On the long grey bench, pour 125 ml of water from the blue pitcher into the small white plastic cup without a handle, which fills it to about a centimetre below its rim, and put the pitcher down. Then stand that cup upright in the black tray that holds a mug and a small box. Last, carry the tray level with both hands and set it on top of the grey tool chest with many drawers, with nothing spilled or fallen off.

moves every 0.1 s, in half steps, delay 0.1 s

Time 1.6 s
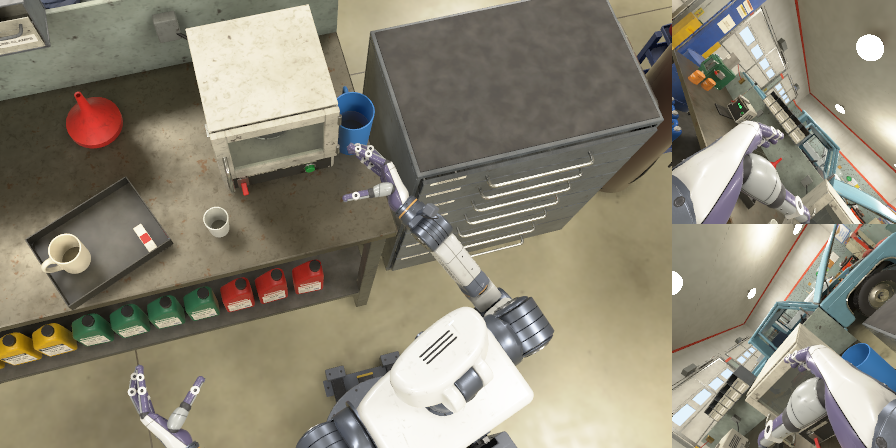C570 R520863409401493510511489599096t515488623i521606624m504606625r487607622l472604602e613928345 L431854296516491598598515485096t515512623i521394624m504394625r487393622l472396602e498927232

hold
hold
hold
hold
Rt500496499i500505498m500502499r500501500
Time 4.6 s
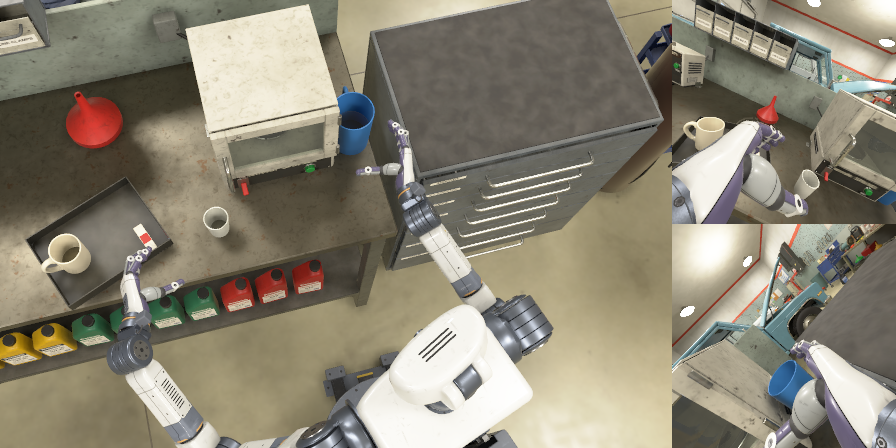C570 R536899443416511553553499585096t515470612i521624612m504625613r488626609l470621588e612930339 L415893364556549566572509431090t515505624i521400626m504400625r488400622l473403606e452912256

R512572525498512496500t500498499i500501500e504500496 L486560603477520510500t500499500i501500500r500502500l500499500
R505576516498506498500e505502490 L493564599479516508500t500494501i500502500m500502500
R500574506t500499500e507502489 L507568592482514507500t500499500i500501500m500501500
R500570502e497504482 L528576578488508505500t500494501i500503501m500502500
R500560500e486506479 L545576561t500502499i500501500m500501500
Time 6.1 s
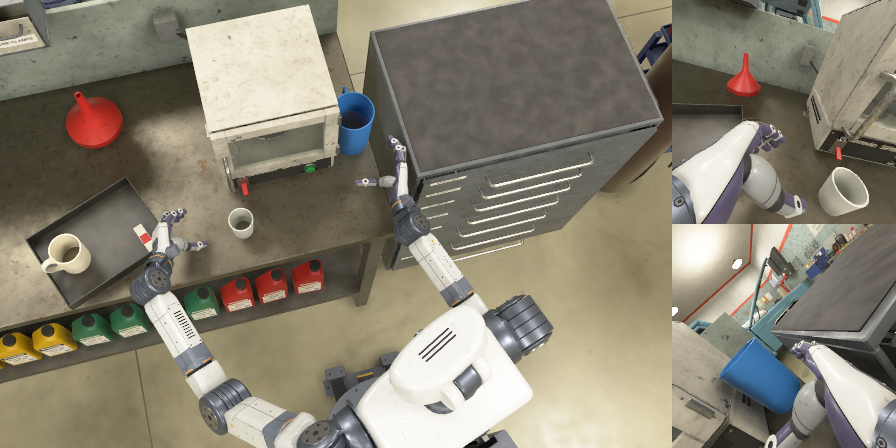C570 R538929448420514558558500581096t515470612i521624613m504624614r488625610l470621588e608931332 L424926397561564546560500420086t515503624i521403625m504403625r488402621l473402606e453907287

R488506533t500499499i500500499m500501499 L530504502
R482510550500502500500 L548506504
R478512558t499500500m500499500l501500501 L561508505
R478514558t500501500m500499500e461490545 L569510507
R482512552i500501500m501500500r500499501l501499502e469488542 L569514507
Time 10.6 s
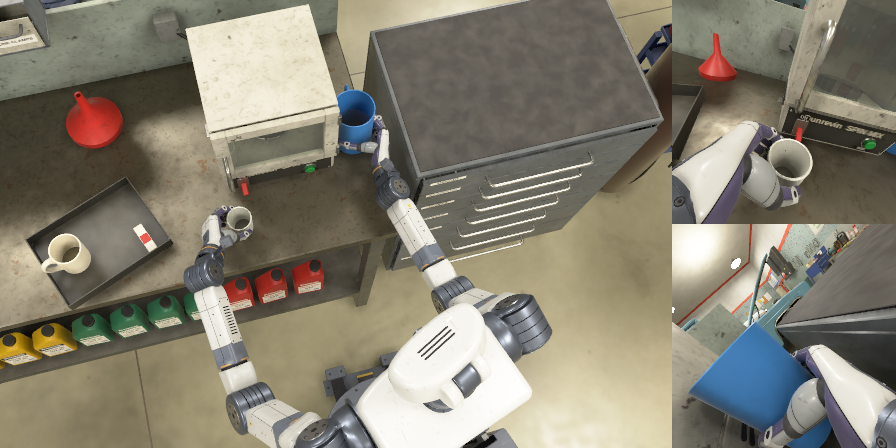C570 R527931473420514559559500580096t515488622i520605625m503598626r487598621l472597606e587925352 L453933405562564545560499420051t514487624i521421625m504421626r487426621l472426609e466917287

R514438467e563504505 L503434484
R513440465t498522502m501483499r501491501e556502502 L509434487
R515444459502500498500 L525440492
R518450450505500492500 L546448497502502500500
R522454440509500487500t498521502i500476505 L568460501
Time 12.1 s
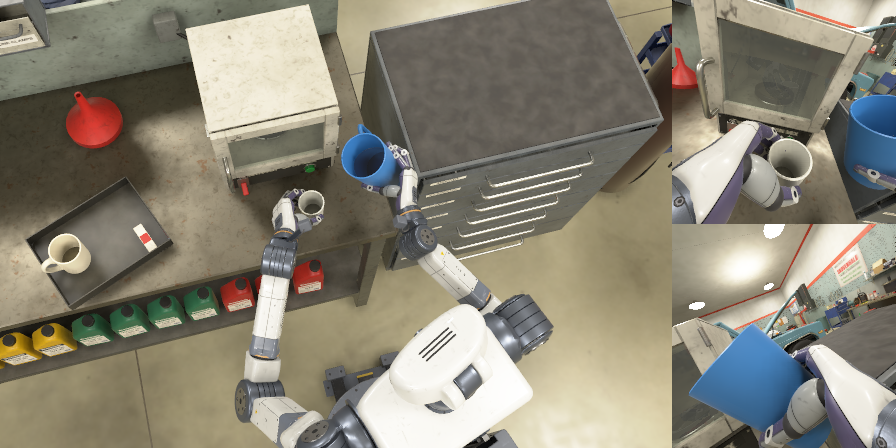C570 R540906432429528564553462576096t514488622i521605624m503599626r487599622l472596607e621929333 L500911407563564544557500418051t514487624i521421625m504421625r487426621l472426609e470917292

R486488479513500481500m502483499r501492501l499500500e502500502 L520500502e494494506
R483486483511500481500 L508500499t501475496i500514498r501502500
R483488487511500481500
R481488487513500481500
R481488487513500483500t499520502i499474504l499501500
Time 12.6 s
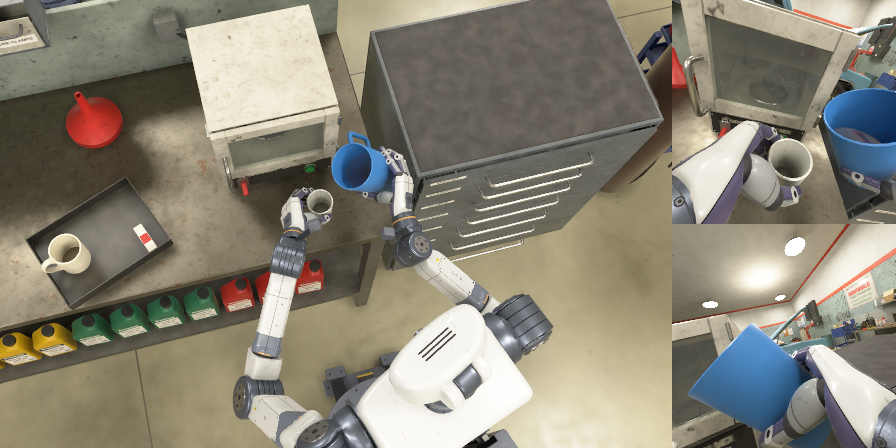C570 R536904428434534567545446571096t514487622i521605624m503599626r487598622l472596607e621929334 L504910408563564544557501418051t514487624i521421625m504421625r488426622l472426609e470916293

R481488487511498483500
R483488487511498483500
R485490489509500483500t498519502i500478504l501499500
R487490491509500487500
R489492493507500491500l501501500
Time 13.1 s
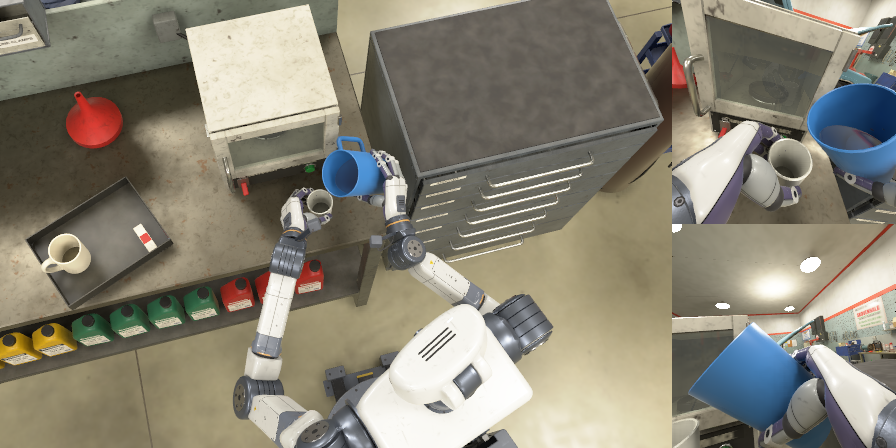C570 R532902426439537570536434566096t515488622i521603625m503599626r487599622l472596607e620929336 L504911408563564544557501418051t514487624i521421625m504421625r488426622l472426609e470916293

R494494494504500494500
R498496496
hold
hold
Lt502475496i499514498
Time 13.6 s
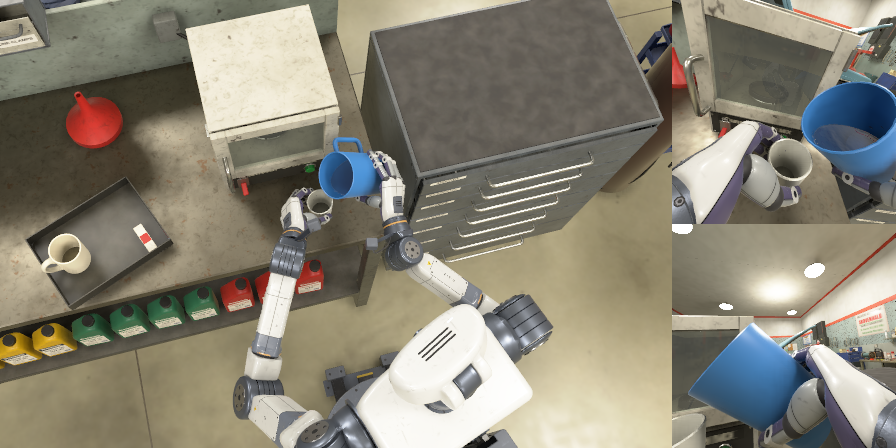C570 R531901425440537571534431564096t515488622i521603625m504599626r488599622l473597606e619929336 L504911408563564544557501418051t514487624i521421625m504421625r488426622l472426609e470916293

hold
hold
hold
hold
hold
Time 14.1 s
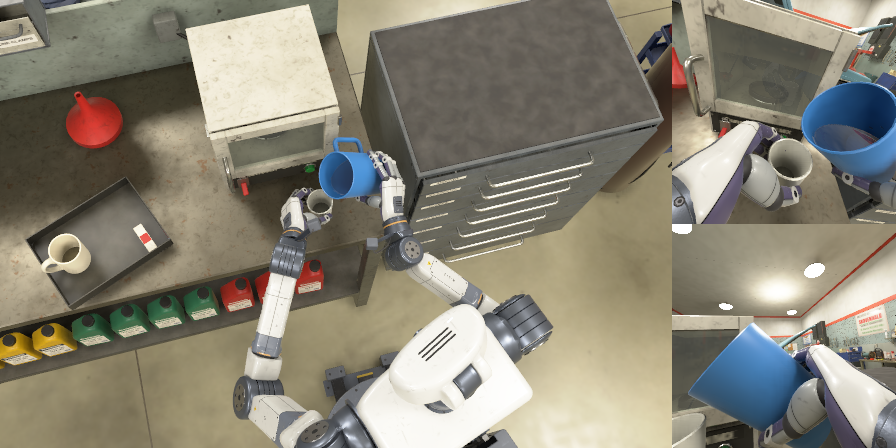C570 R531901425440537571534431564096t515488622i521603625m504599626r488599622l473597606e619929336 L503911408563564544557501418051t515487624i521421625m504421625r488427622l472426609e470916293

R502496496
L502498498
hold
hold
L500500498
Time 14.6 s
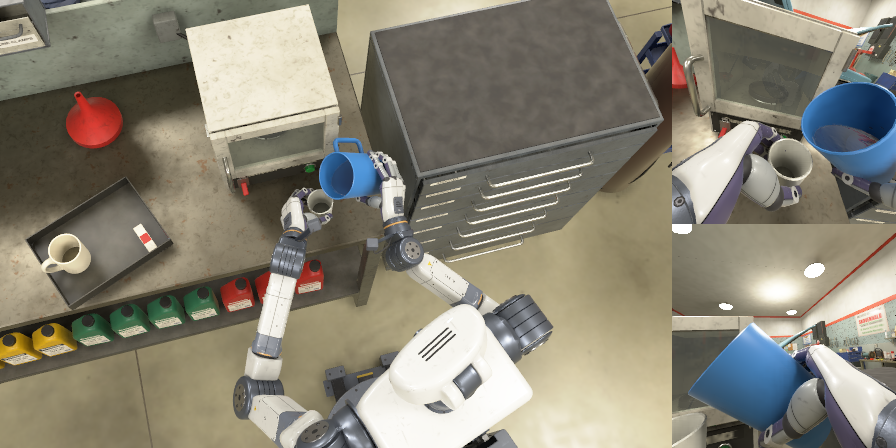C570 R531901425440537571534431565096t515488622i521603625m504599626r488599622l473597606e619929336 L504910408563564544557501418051t515487624i521421625m504421625r488427622l472426609e470916293

hold
hold
hold
hold
hold
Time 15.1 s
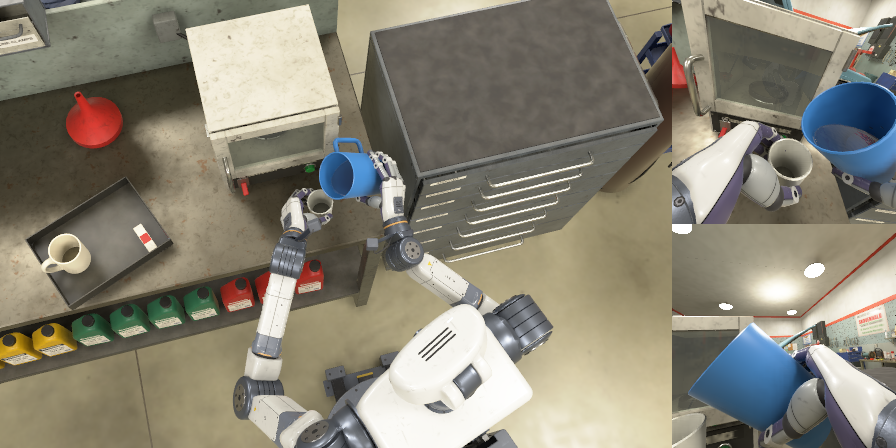C570 R531901425440537571534431565096t515488622i521603625m504599626r488599622l473597606e619929336 L504910408563564544557501418051t515487624i521421625m504421625r488427622l472426609e470916293

hold
hold
R499490490508494499500t498520502i499476504m501484500
R499484482514490499500e525492506
R495484482512492495500
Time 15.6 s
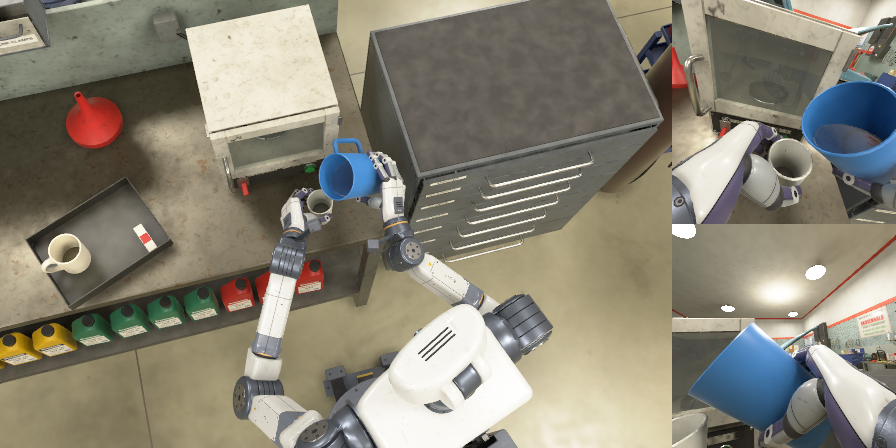C570 R530900424439535571532429563096t515488622i521603625m503599626r488599622l473597606e620929336 L504911408563564544557500418051t515487624i521421625m504421625r488427622l472426609e470916293

R493488488509496491500t501538504i500473502m501478498r500496500
R491490493507498489500
R494490494505500492500
R496488496507500489500
R500488498509500487500
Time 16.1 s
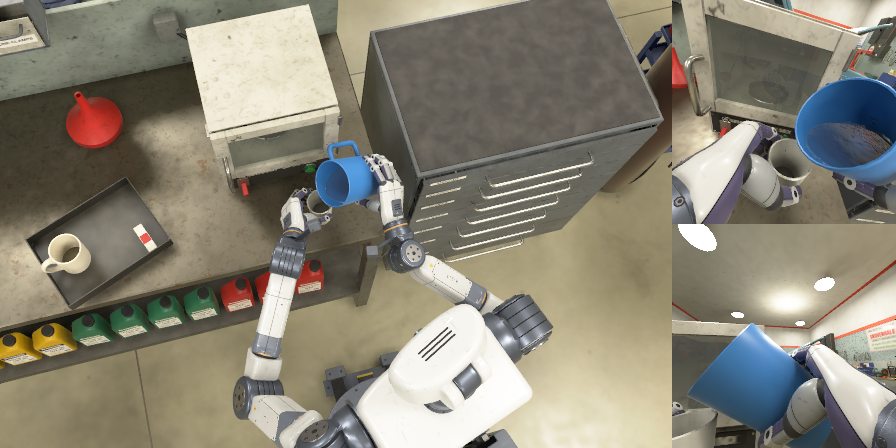C570 R529898422439535571525423559096t515485622i521598625m503597626r487598622l473597606e623928338 L504911408563564544557501418051t515487624i521421625m504421625r488427622l472426609e470916293

R502486498509500485500
R500488498507500487500
R500490498505500490500
R500494498504500494500
R500494498
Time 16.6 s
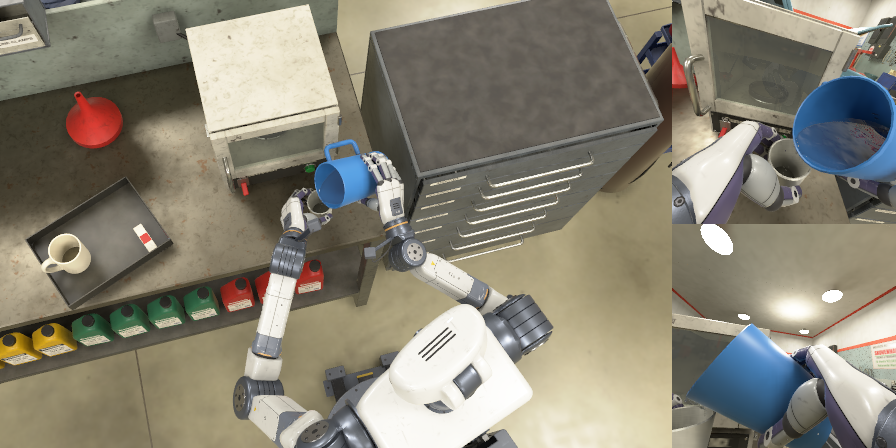C570 R529896422443537574516417554096t515485622i521598625m504597626r487598622l473597606e624927341 L504911408563564544557501418051t515487624i521421625m504421625r488427622l472426609e470916293

R500494498502500498500
Rt502542504i499480501m501481498r500496500
hold
hold
Rm501480498r500495501
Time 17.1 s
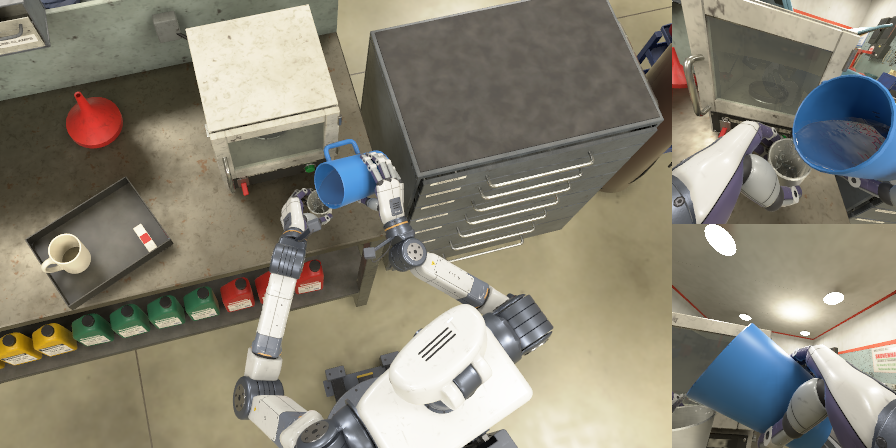C570 R529895422444537574515417553096t515486622i521598625m503597626r487598621l473597606e624927342 L504910408563564544557501418051t515487624i521421625m504421625r488427622l472426609e470916293

hold
Rt501540504i500478502
hold
hold
R500496498502500500500
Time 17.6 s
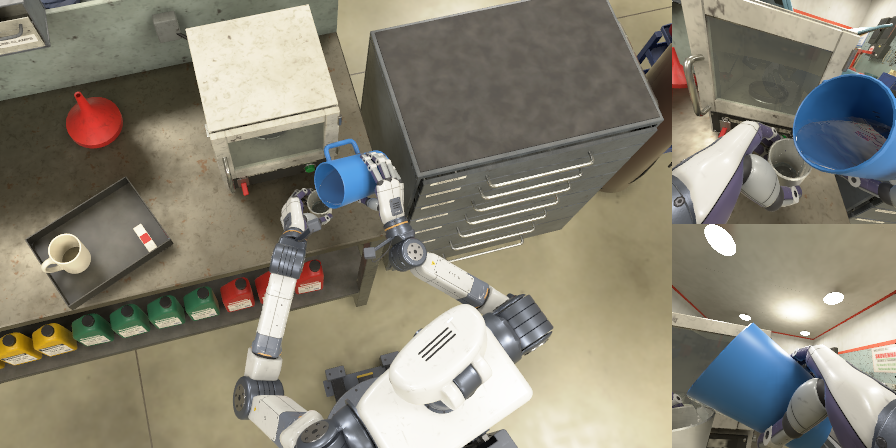C570 R529895422444537574515417553096t515486622i521598625m503597626r487597622l473597606e624927342 L504911408563564544557501418051t515487624i521421625m504421625r488427622l472426609e470916293

R500496498502500498500
R500496498502500496500
hold
R502494498502500498500
hold
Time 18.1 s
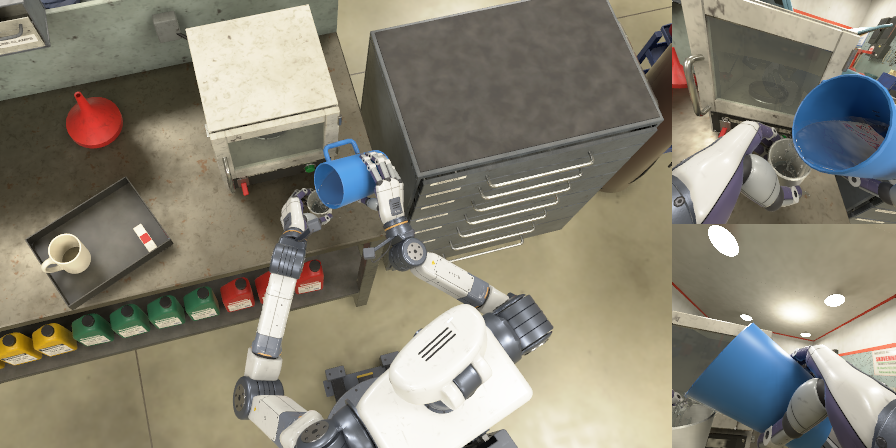C570 R529895422444537574514416552096t515486622i521598625m503597626r487597622l473597606e624927342 L504911408563564544557501418051t515487624i521421625m504421625r488427622l472426609e470916293

hold
R500498498
hold
hold
hold
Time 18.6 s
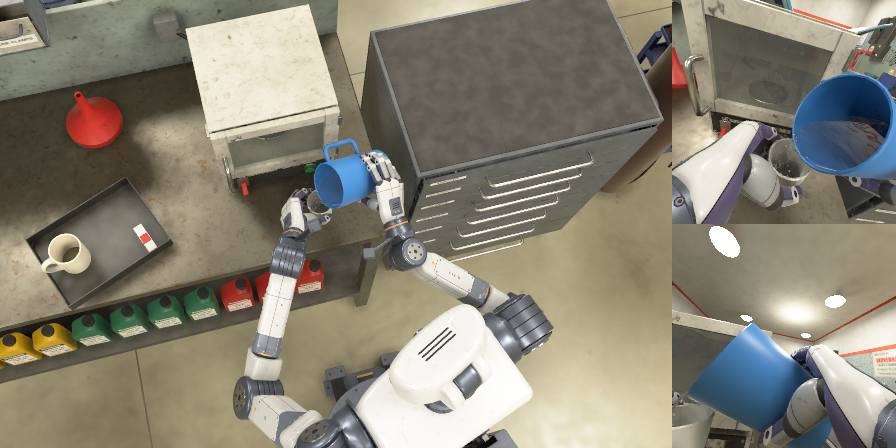C570 R529895421445537575513415552096t515486622i521598625m503597626r487597622l473597606e625927342 L504911408563564544557501418051t515487624i521421625m504421625r488427622l472426609e470916293

R500494498502500498500
hold
R500494498504500496500
hold
hold
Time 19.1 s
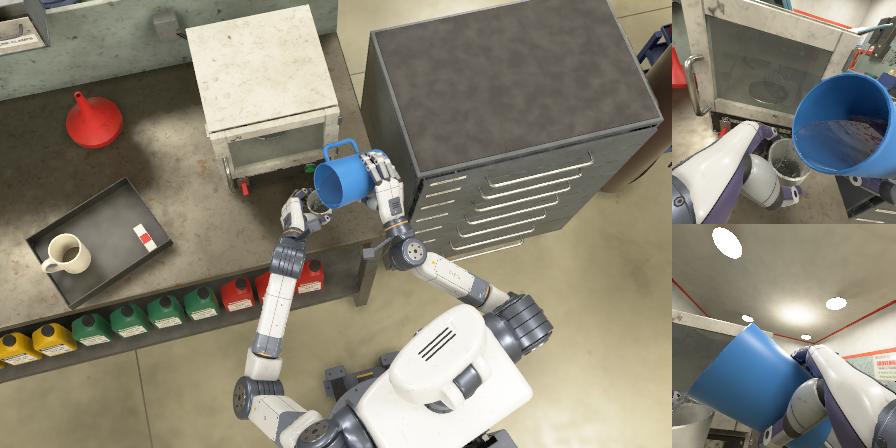C570 R529894421446537575511414550096t515486622i521598625m503597626r487597622l473597606e625926343 L504911408563564544557501418051t515487624i521421625m504421625r488427622l472426609e470916293

hold
hold
hold
R502496498
R502496498500500498500
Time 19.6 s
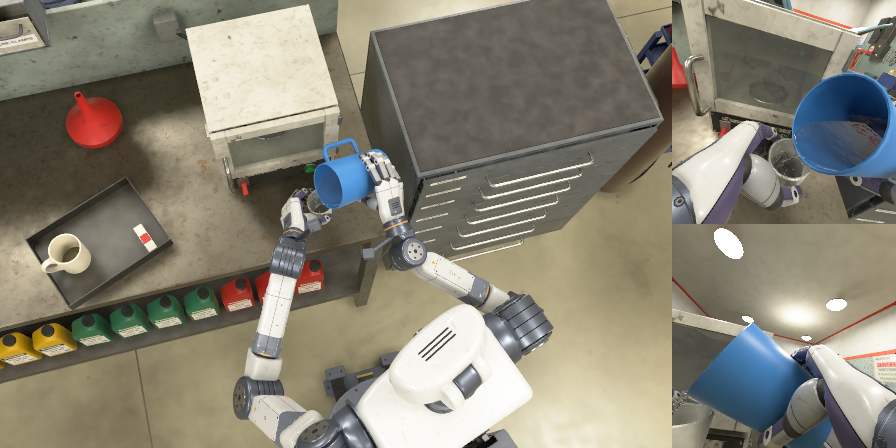C570 R529894421446537575511414550096t515486622i521598625m503597626r487597622l473597606e625926343 L504911408563564544557501418051t515487624i521421625m504421625r488427622l472426609e470916293

R500494498502500498500
R500494498502500498500
R500496498502500498500
hold
hold
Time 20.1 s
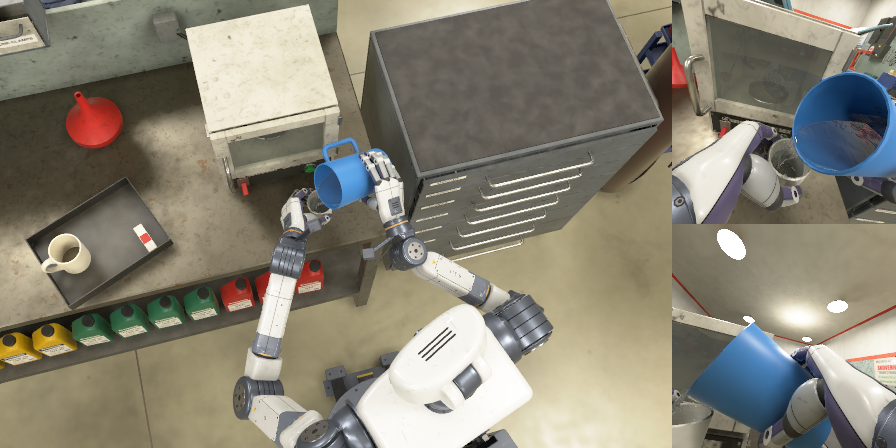C570 R529894421446537576509413549096t516486622i521598625m503597626r487597622l473597606e625926343 L504911408563564544557501418051t515487624i521421625m504421625r488427622l472426609e470916293

R500498498498500502500
R502506500495500510500
R504512500489500519500e495506482
R504516500486500523500e492508479
R504512500486500523500e491508481
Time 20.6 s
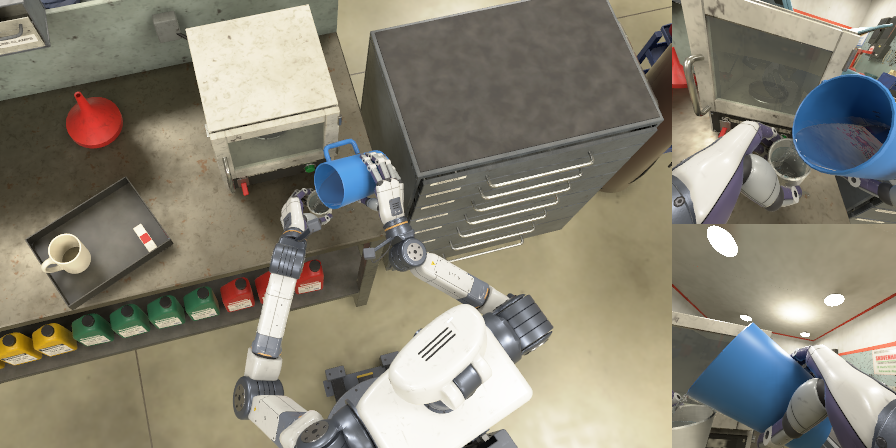C570 R529896422443536574516417553096t516486622i521598625m503597626r487597622l473597606e624927342 L504911408563564544557501418051t515487624i521421625m504421625r488427622l472426609e470916293

R502510500489500517500
R500506498493500511500 Lm500511497r500503499
R500502498496500506500
R500500498498500504500
hold
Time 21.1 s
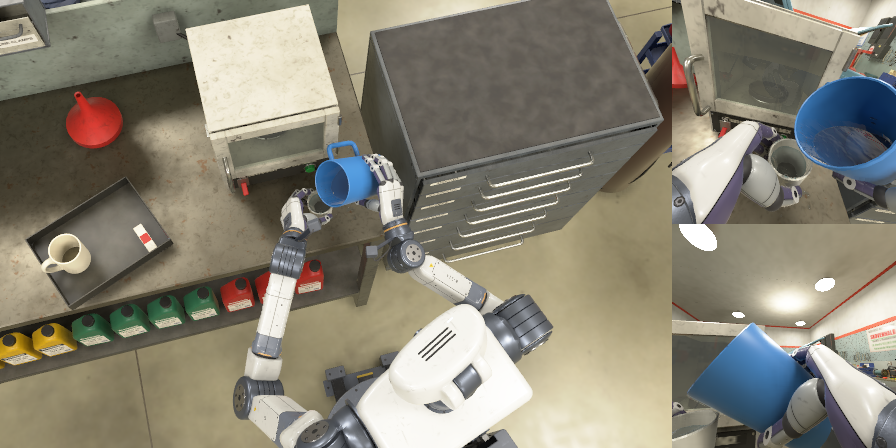C570 R529898422439535571526424559096t516486622i521598625m503597626r487597622l473597606e622928338 L504911408563564544557501418051t515488624i521421625m504422625r488427621l472426609e470916293

hold
hold
hold
hold
hold
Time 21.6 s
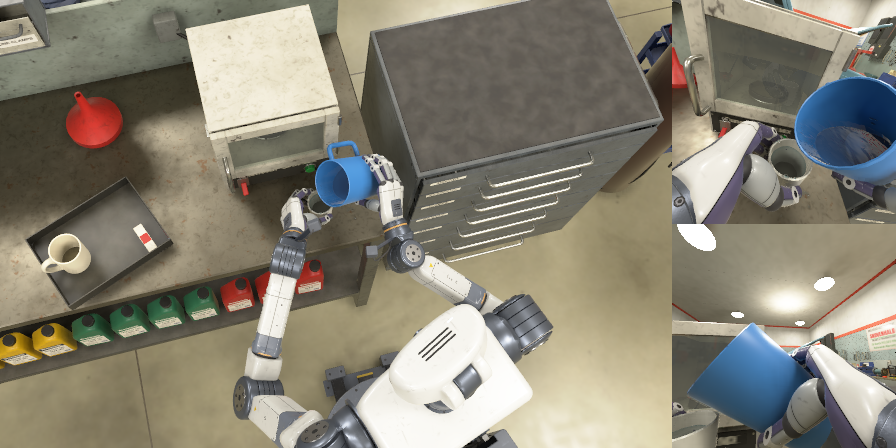C570 R529898422439535571526424559096t516486622i521598625m503597626r487597622l473597606e622928338 L504911408563564544557501418051t515488624i521421625m504422625r488427621l472426609e470916293

hold
hold
hold
hold
hold
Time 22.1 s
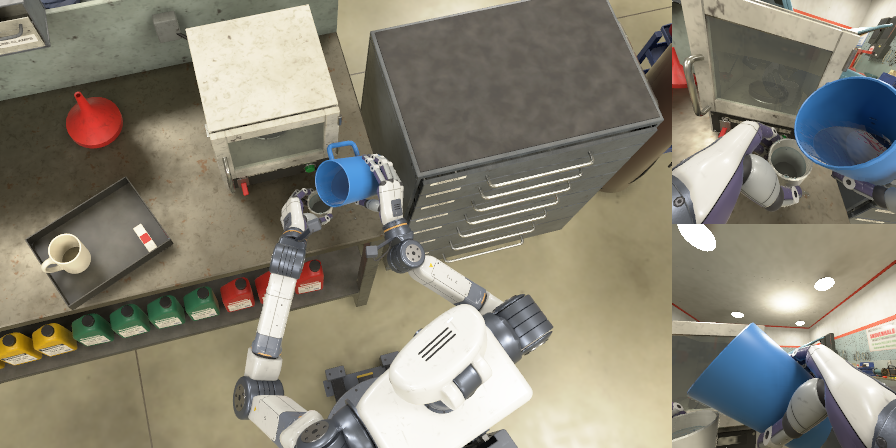C570 R529898422439535571526424559096t516486622i521598625m503597626r487597622l473597606e622928338 L504911408563564544557501418051t515488624i521421625m504422625r488427621l472426609e470916293

hold
hold
hold
hold
hold
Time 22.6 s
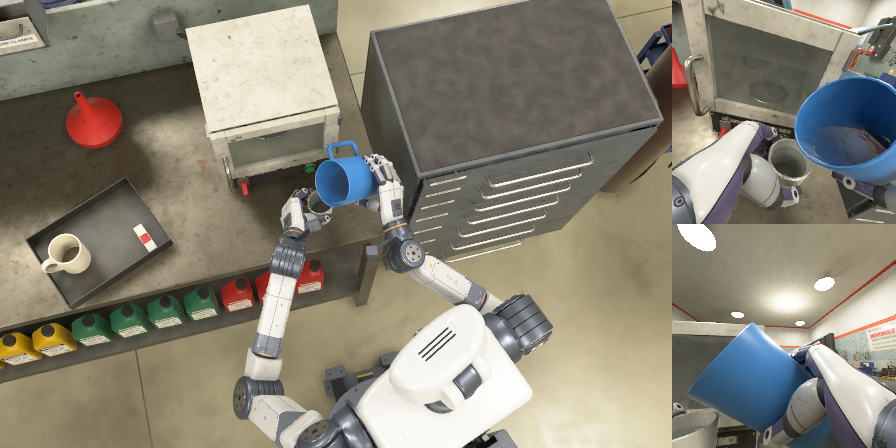C570 R529898422439535571526424559096t516486622i521598625m503597626r487597622l473597606e622928338 L504911408563564544557501418051t515488624i521421625m504422625r488427621l472426609e470916293

hold
hold
hold
Lt500474496r500502500
hold
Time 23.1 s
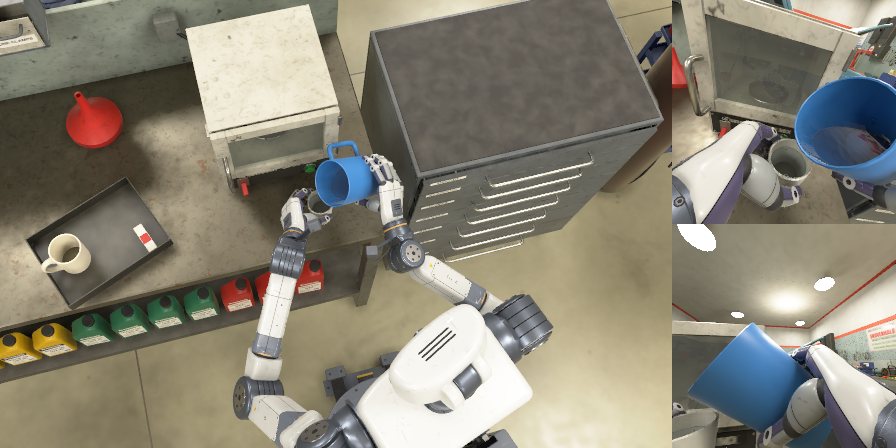C570 R529898422439535571526424559096t516486622i521598625m503597626r487597622l473597606e622928338 L504911408563564544557501418051t515488624i521421625m504422625r488427621l472426609e470916293

hold
hold
hold
hold
hold
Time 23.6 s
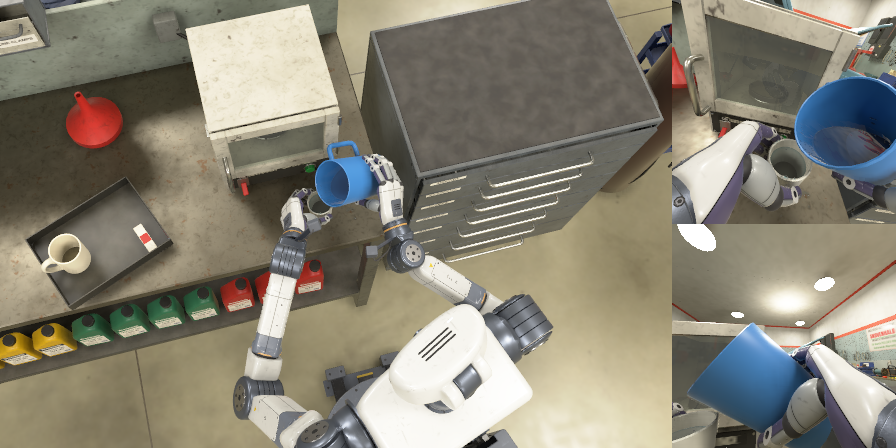C570 R529898422439535571526424559096t516486622i521598625m503597626r487597622l473597606e622928338 L504911408563564544557501418051t514488624i521422625m504422625r487427621l472426609e470916293

hold
hold
hold
Lt502475496i499513498
hold
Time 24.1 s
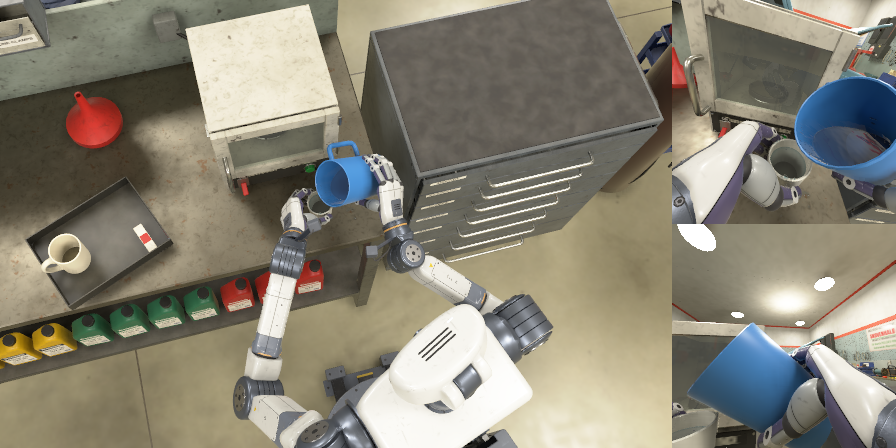C570 R529898422439535571526424559096t516486622i521598625m503597626r487597622l473597606e622928338 L504911408563564544557501418051t514488624i521422625m504422625r487427621l472426609e470916293

hold
hold
hold
hold
hold
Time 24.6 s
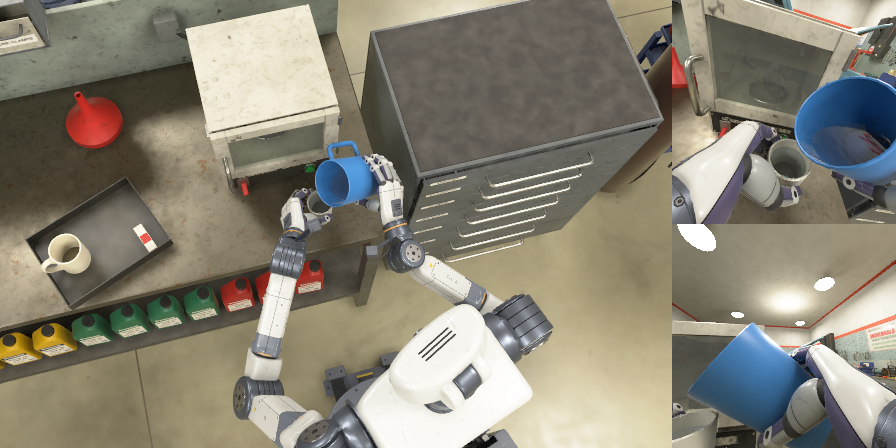C570 R529898422439535571526424559096t516486622i521598625m503597626r487597622l473597606e622928338 L504911408563564544557501418051t514488624i521422625m504422625r487427621l472426609e470916293

hold
hold
hold
hold
hold
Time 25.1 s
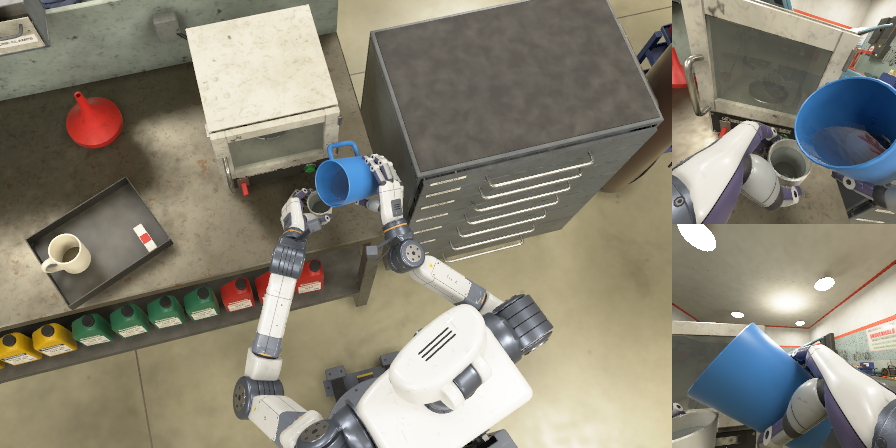C570 R529898422439535571526424559096t516486622i521598625m503597626r487597622l473597606e622928338 L504911408563564544557501418051t514488624i521422625m504422625r487427621l472426609e470916293

hold
R500490496504500494500
R500482496507500487500
R496480494511500483500
R493486492511500483500
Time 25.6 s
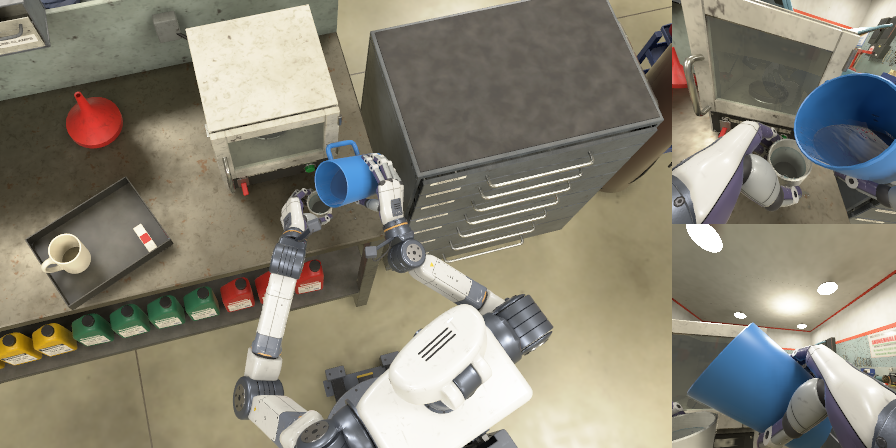C570 R529896421440535572523421557096t516486622i521598625m503597626r487597622l473597606e623928339 L504911408563564544557501418051t514488624i521422625m504422625r487427621l472426609e470916293

R493488492511500483500
R496486496511500483500
R498486496509500485500
R498488496507500489500
Lt502474496i500515498m500510499r500503500l500501500
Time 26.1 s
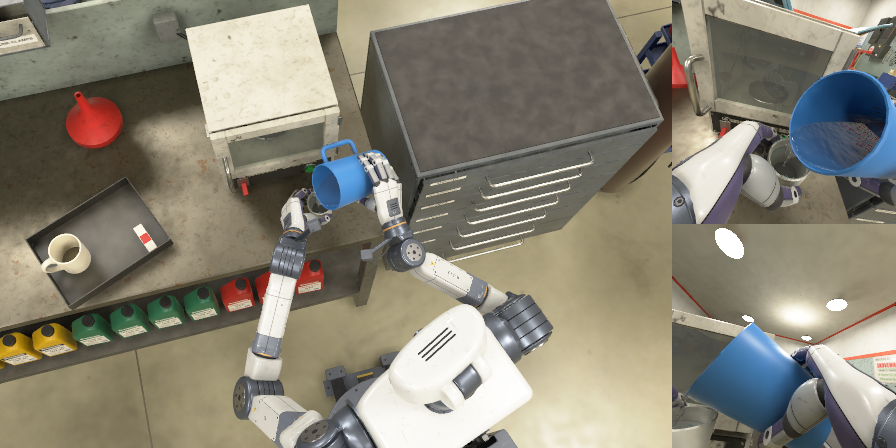C570 R528893420446537576510414550096t516486622i521598625m503597626r487597622l473597606e624927343 L504911408563564544557501418051t514488624i521422625m504422625r487427621l472426609e470916293

R500500500498500502500
R504508500491500513500e497502490
R506514502486500523500e495506480
R515516507484500527500e498506476
R523514512486500527500e504506478 Lt502476496i500513498m501509498r501503499l500501500
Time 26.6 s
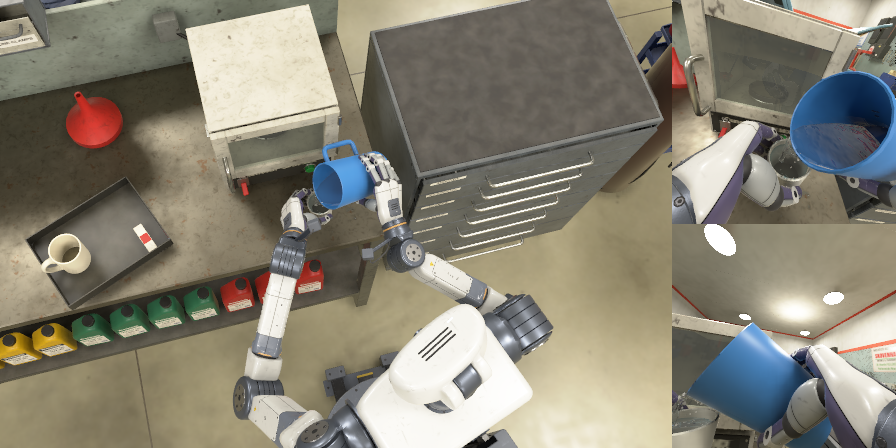C570 R528895421443537573517418555096t516486622i521598625m503597626r487597622l473597606e623927342 L504911408563564544557501418051t515488624i521422626m503422626r487428622l472427609e470916293

R523510510490500521500e507502485
R514506505493500513500 Lt502477496
R504502502
R500500500498500502500 Lt501478497
R500498498
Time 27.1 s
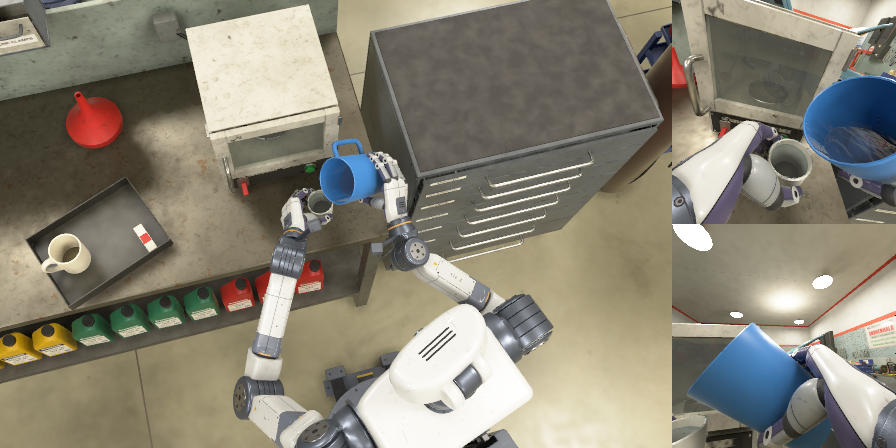C570 R531898423438534571527425560096t516486622i521598625m503597626r487597622l473597606e624928338 L504911408563564544557501418051t515488624i521422626m504422626r488428621l472427609e470916293

hold
hold
hold
hold
hold
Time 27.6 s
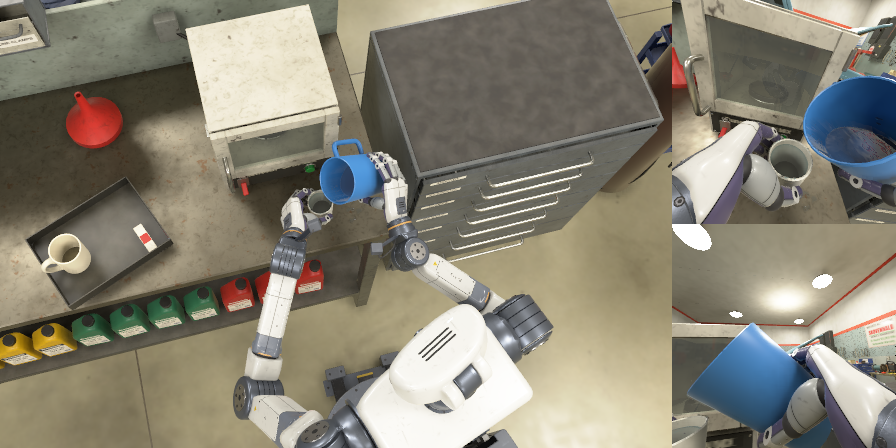C570 R531897423438534571528425560096t516486622i521598625m503597626r487597622l473597606e624928338 L504911408563564544557501418051t515488624i522422626m504422626r488428621l472427609e470916293

hold
hold
hold
hold
hold
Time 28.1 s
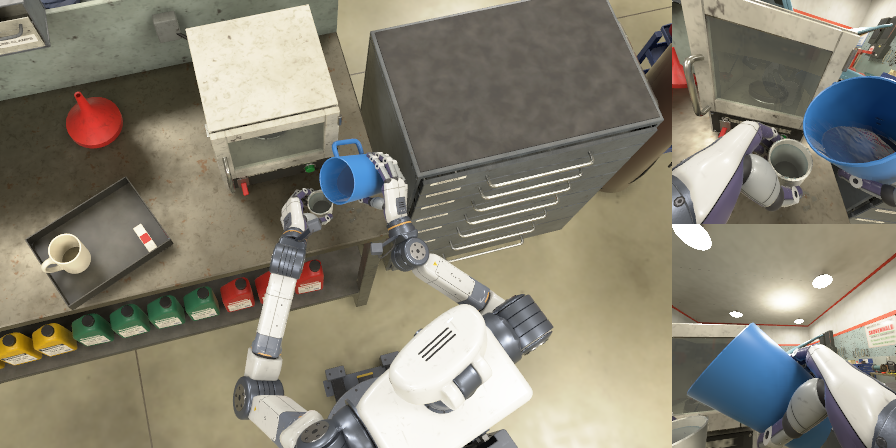C570 R531897423438534571528425560096t516486622i521598625m503597626r487597622l473597606e624928338 L504911408563564544557501418051t515488624i522422626m504422626r488428621l472427609e470916293

hold
hold
Rt499541504r501495500
hold
hold
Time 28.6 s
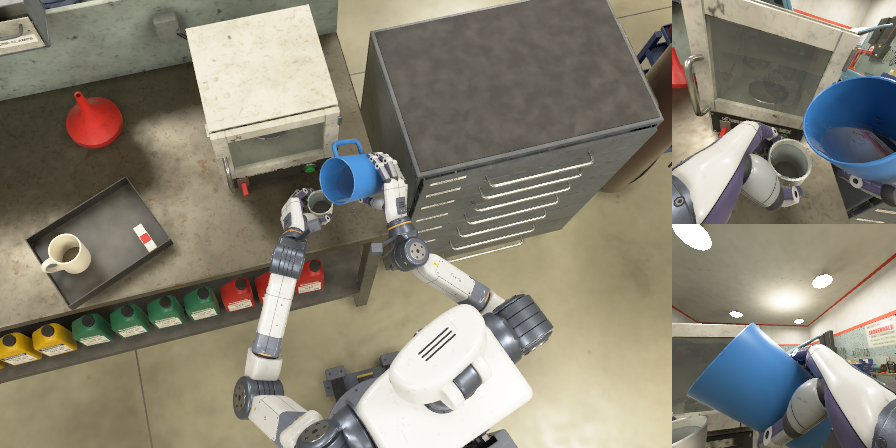C570 R531897423438534571528425560096t515486622i521598625m503597626r487597622l473597606e624928338 L504911408563564544557501418051t515488624i522422626m504422626r488428621l472427609e470916293

hold
R504500502498500504500
R510504505495500510500
R517508507491500515500
R519510509487502519500t501541504r500494501 L498498498
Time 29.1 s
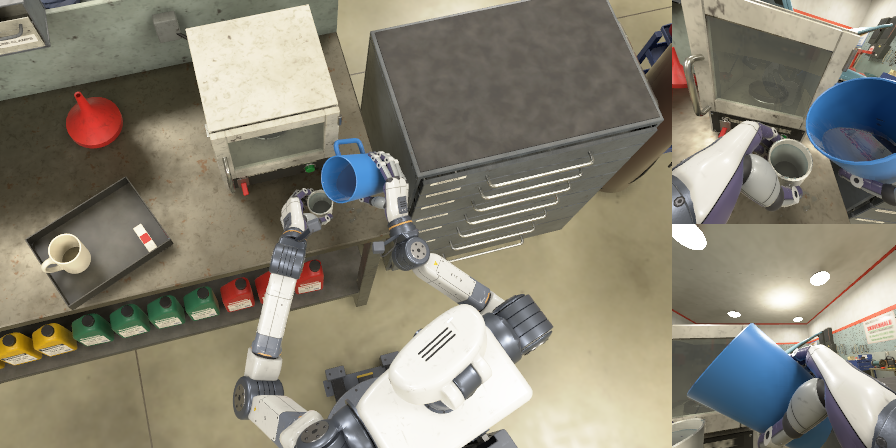C570 R532898424437533570531428562096t515486622i521598625m503597626r488598621l473597606e624928337 L504911408563564544557501418051t515488624i522422626m504422626r488428621l472427609e470916293

R521512510486502523500 L492494495500498500500
R523512512486500525500 L481490491500494500500
R525514512486500525500e509500485 L473486488500492500500
R525514512484500525500e507500487 L469484486500490500500
R525514514484500525500e503500488 L465484485500488500500
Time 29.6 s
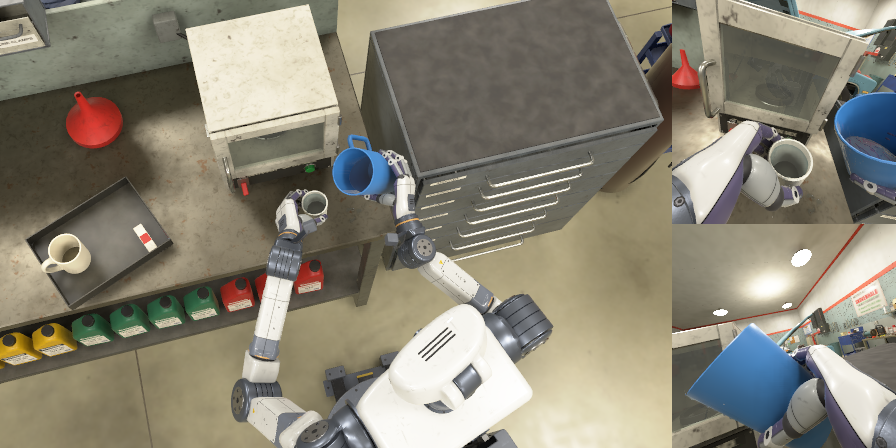C570 R538902427431528566544444570096t515486622i521598625m503597626r487597622l473597606e625929333 L499909406561564547560501420051t515488624i522422626m504422626r488428621l472427609e469916291

R521514514484500527500e499502488 L461484483500488500500
R517516517484500527500 L454480481500486500500
R511516519484500525500 L452478480498486500500
R506516524484498525500 L450478478500484500500
R500518526486498525500t502540504r500495501 L448478478500484500500
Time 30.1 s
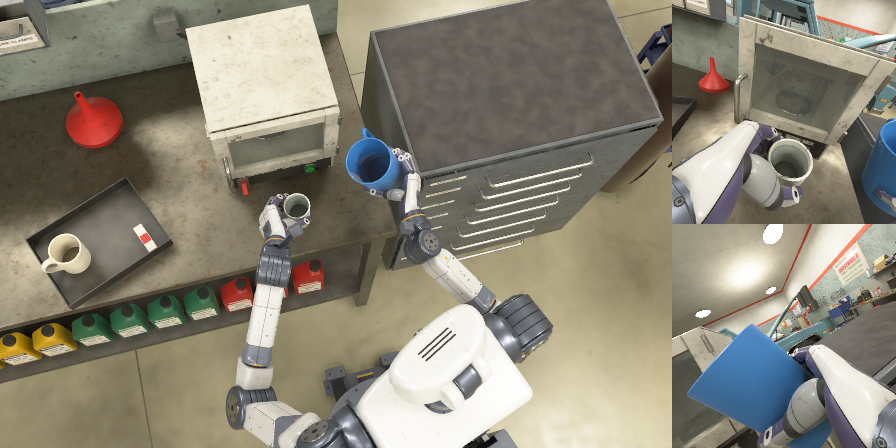C570 R542906431425521562554466577096t515486622i521598625m503597626r487598622l473597606e624929330 L488904402555565553569500428051t515488624i522422626m504422626r488428621l472427609e466916288

R494520529486498525500 L448478478500484500500
R486520531484496525500e479502520 L448476478500484500500
R485520537484496525500e480500528 L448476478500484500500
R483524541484496523500 L450476480500484500500
R481530546487498519500 L450478480500484500500
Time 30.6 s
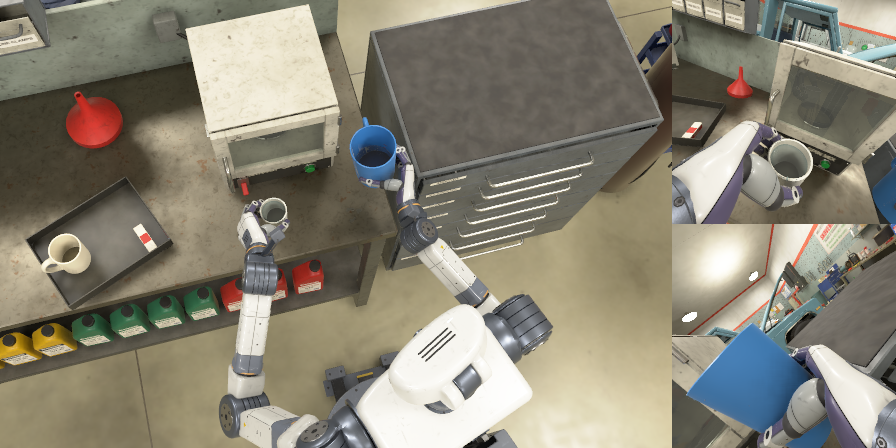C570 R539911440419511558557489582096t515486622i521598625m503597626r487598622l473597606e619930333 L475899397547564560579500438051t515488624i522422626m504422626r488428621l472427609e463916284

R480536550491498515500 L450478480500484500500
R480538550 L454480481500486500500
R482538552e460498527 L459480483500486500500e483490493
R484540549498500500500 L465484485500488500500
R484538549 L467484484500490500500
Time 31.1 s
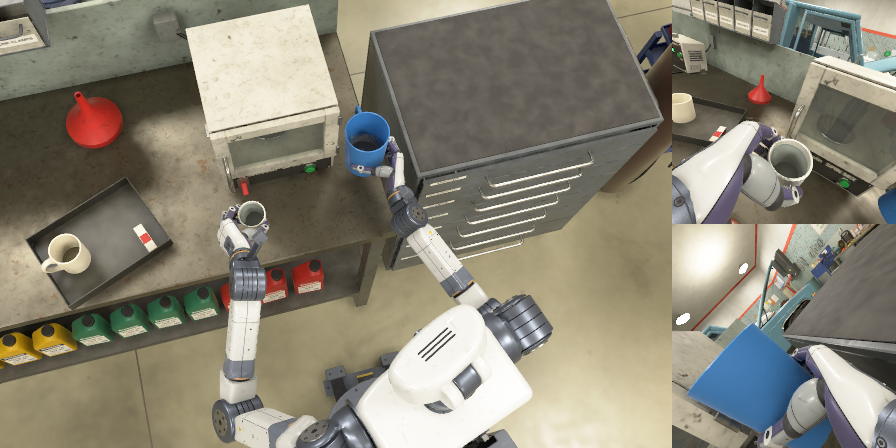C570 R534921452417507556556499583096t515486622i521599625m503597626r487598622l473597606e609930339 L463894393539564566586500449051t515488624i522422626m504422626r488428621l472427609e459914282

R485536543 L473486486500492500500
R485532537 L477488488500492500500
R488530529 L481492491500494500500
R492526521 L485492493500496500500
R495522512
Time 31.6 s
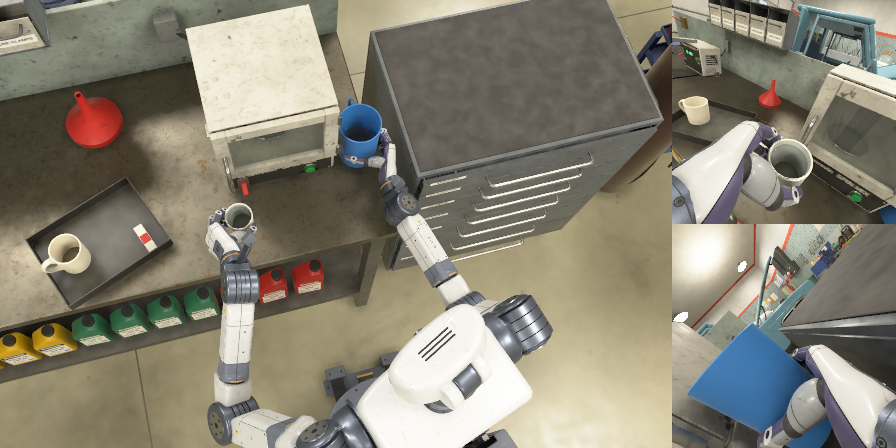C570 R530930462417507556556500583096t515486622i521599625m503597626r487598622l473597606e596929343 L457891391535564568589500455051t515488624i522422626m504422626r488428621l472427609e457913281

R496518506t503540504i499477501m501479498r501495500 L498496496500498500500
R498516502e465496491
R500514500e471498490
R500508498e483498493
Re496500498
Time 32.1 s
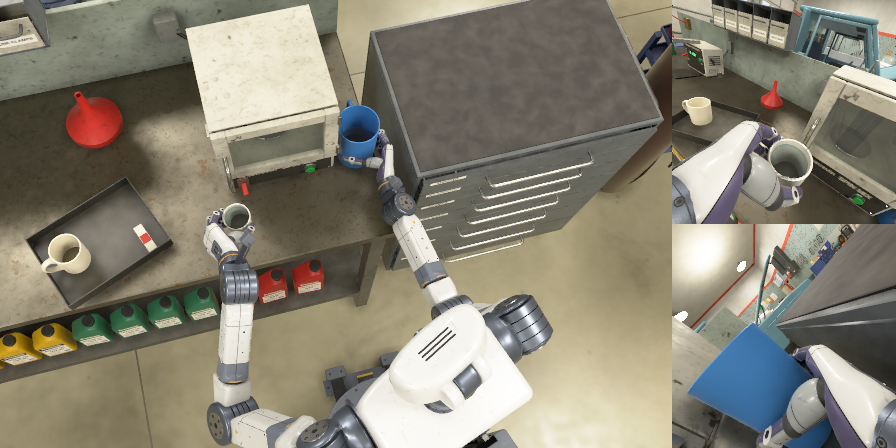C570 R529934464417507556556500583096t516486622i520598625m503597626r487597622l473597606e587928341 L456891390534564569590500456051t515488624i522422626m504422626r488428621l472427609e457912281

Re500500500
Re502500500
Re504500502
Re504500502
Re504502502
